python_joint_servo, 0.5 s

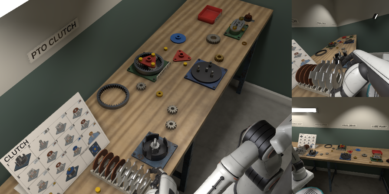R joints -86 16 115 -89 109 158, 338 393 82, 74 16 -66, 32 -94 13, 68, tips 22 5 177, 21 127 178, 9 62 105, -14 57 93, -30 56 84. Torso joints 399. Base. Camera -159 778 1275, 53 -42 -73, -62 -78 0
arm.servo_j([-1.498, 0.271, 2.009, -1.558, 1.904, 2.752])
arm.gripper.move(0.068)
arm.move_thumb(0.022, 0.005, 0.177)
arm.move_index(0.021, 0.127, 0.178)
arm.move_middle(0.009, 0.062, 0.105)
arm.move_ring(-0.014, 0.057, 0.093)
arm.move_little(-0.030, 0.056, 0.084)
torso.move(0.399)
base.move(0.000, 0.000, 0.000)

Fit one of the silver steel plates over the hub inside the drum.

arm.servo_j([-1.491, 0.214, 2.006, -1.573, 1.939, 2.680])
arm.gripper.move(0.052)
arm.move_thumb(0.021, 0.016, 0.177)
arm.move_index(0.021, 0.117, 0.178)
arm.move_middle(0.009, 0.061, 0.096)
arm.move_ring(-0.014, 0.058, 0.085)
arm.move_little(-0.029, 0.057, 0.078)
